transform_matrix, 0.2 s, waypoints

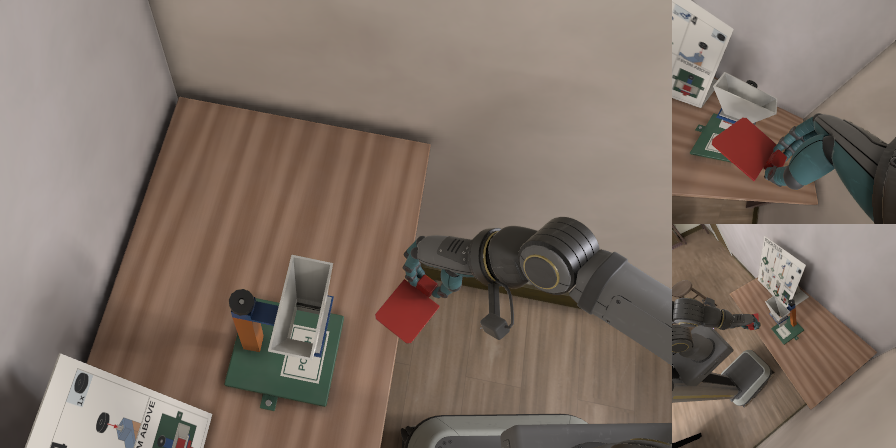R 319 -253 317, 9 11 -99, 79 -61 1, 18, tips 12 20 105, 18 51 105, 3 51 106. Base. Camera 466 40 1166, -4 -40 -91, -100 2 3
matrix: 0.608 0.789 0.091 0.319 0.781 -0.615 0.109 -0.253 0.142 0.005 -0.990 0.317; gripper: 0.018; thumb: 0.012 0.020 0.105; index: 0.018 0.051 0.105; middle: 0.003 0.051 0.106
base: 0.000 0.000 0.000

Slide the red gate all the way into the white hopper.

matrix: 0.691 0.716 0.104 0.315 0.709 -0.699 0.098 -0.239 0.143 0.006 -0.990 0.310; gripper: 0.004; thumb: 0.013 0.030 0.103; index: 0.017 0.046 0.104; middle: 0.003 0.046 0.104
